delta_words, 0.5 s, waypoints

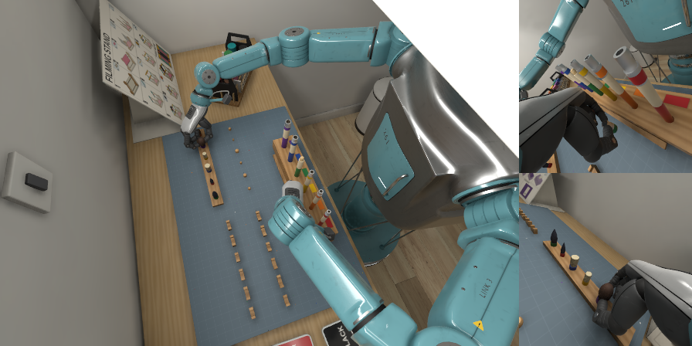R -189 686 451, 17 95 -26, -76 -4 -64, 5, tips 18 32 106, 18 60 108, 6 44 69. L 89 651 227, 0 100 0, -12 0 -99, 2, tips 18 -34 106, 18 -58 108, 6 -44 68. Base. Camera 717, 0 89 45, 100 0 0

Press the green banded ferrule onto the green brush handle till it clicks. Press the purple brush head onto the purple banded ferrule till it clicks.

R right 0 close 5t500506498i502491497m500500494 L left 6 up 97 away 42 cw 19 close 2t500499499i500503498m500500497 B500500500
